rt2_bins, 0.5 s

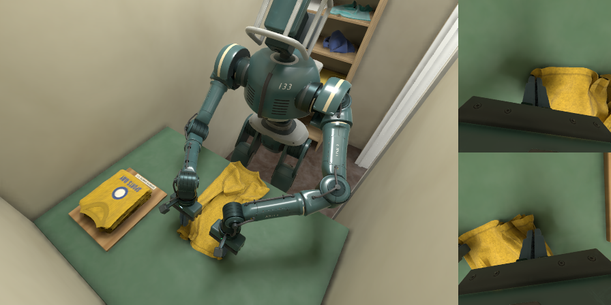R 579 -33 814, 22 -1 -98, 0 -100 1, 3. L 576 143 796, 21 -2 -98, 0 -100 2, 2. Base. Camera 824 320 1633, -56 -38 -73, -59 81 3

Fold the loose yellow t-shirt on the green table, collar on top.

0 128 124 133 132 128 128 253 128 128 128 129 128 128 255 128 128 128
